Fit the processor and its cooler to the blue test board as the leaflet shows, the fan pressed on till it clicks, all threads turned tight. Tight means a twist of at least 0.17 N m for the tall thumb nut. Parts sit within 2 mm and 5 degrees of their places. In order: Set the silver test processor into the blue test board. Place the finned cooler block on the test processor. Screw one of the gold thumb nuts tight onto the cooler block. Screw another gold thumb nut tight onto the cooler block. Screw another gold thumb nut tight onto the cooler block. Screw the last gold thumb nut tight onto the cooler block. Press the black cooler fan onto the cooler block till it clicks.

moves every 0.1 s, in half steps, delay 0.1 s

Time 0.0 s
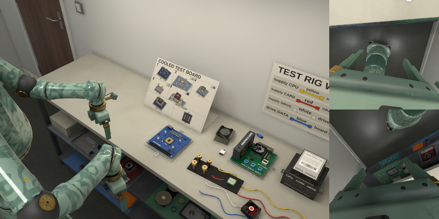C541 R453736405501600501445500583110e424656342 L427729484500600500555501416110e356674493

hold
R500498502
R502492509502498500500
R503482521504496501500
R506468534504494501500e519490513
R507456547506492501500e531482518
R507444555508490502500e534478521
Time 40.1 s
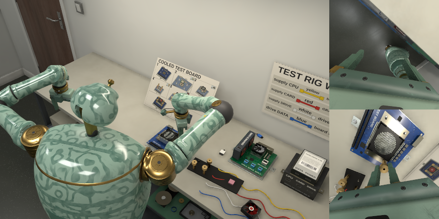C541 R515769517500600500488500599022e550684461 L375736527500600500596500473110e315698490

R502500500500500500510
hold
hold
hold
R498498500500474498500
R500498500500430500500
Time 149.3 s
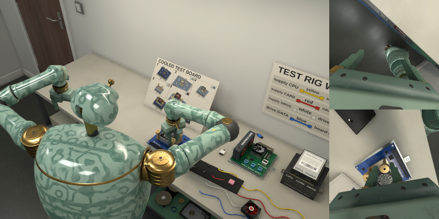C541 R506768506500600501428500431032e558704456 L375736527500600500596500473110e315698490

R500500500500388500500
R500500498500388500500
R500500498500388500500
R500500500500388500500
R498500500500388500500
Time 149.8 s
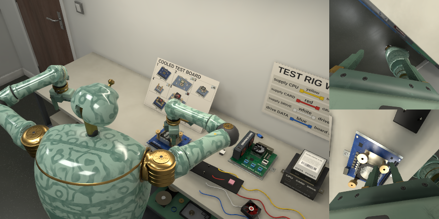C541 R506768505500600500525500403032e558710455 L375736527500600500596500473110e315698490

R498500500502388500500
R500498498502388500500
R500498498500388500500
R500500500500388498500
R500500500502388500500
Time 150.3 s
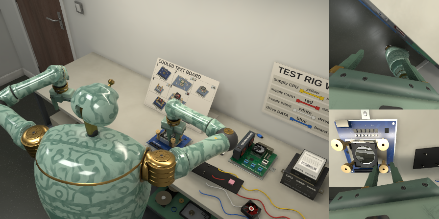C541 R506768506500600500597500474032e557716454 L375736527500600500596500473110e315698490

R500500500500388500500
R500500498500388500500
R500500498500388500500
R500500498500388500500
R498498500500396500486
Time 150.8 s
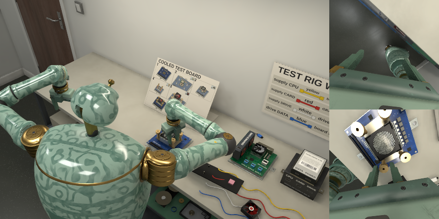C541 R506768506500600501570500572032e556722454 L375736527500600500596500473110e315698490

R498498500500436500500
R500500500500478500500
R500500500502496500492
R500500500502508500500
R500500500500548500500
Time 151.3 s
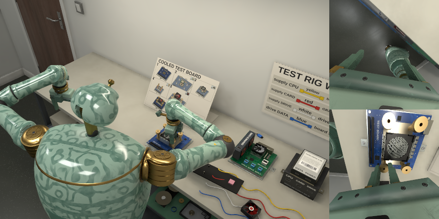C541 R506768506500600501537499593022e556723453 L375736527500600500596500473110e315698490

R500500500500590500504
R500500500500608500500
R500500500500612500500
R502500500500612500500
R502500500500612500500
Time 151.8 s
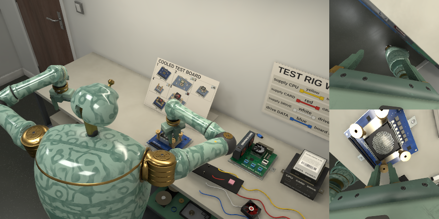C541 R506768505500600501595500532022e557717454 L375736527500600500596500473110e315698490

R502500500500612500500
R502500500500612500500
R502498500500614500500
R502498500500614500500
R502498500500612500500
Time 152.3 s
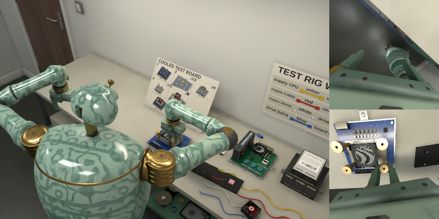C541 R505769505500600501574501433022e558711455 L375737527500600500596500473110e315698490

R502498500500612500500
R502498500500612500500
R502498500500612500500
R502498500500612500500
R504498499500612500500
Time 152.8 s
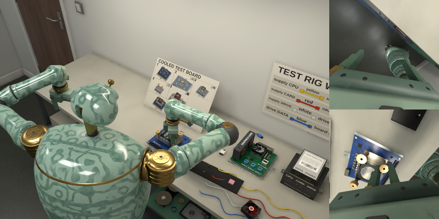C541 R505769506500600501478501402022e557705456 L375736527500600500596500473110e315698490

R504498499500612500500
R502498499500612500500
R502498499500612500500
R502498499500612500500
R502498499500614500500
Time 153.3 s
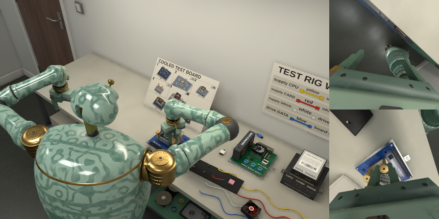C541 R505769506500600501404500471022e557699456 L375736527500600500596500473110e315698490

R502498499500612500500
R502498499500612500500
R502498499500612500500
R502498499500612500500
R502498499502604500500
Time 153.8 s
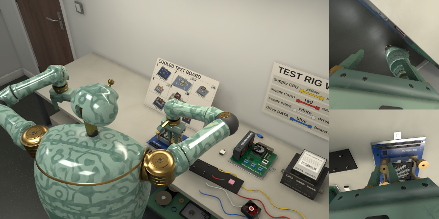C541 R506769506500600500428500569022e556693457 L375736527500600500596500473110e315698490

R502498499502566500500
hold
hold
R500498500500500500500
hold
hold
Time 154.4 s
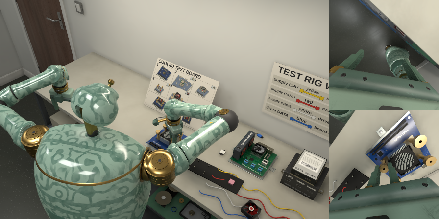C541 R506769506500600501461499592022e555691457 L375736527500600500596500473110e315698490

R502498499500498500510
hold
hold
R498498500
R498498500500492500500
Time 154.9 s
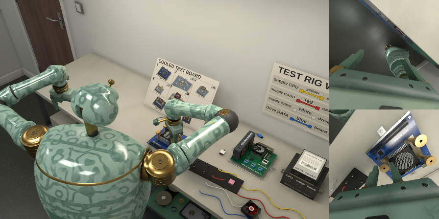C541 R506768506500600501460499592032e555691457 L375736527500600500596500473110e315698490

R498500500500454500500
R500500498500412500500
R500500498500392500500
R500500500500388500500
R500500500500388500500
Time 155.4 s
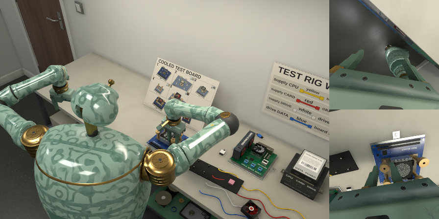C541 R506769506500600501408500539032e556696457 L375736527500600500596500473110e315698490

R500498500500388500500
R500498498500388500500
R500500498500388500500
R499500498500388500500
R498500500502388500500
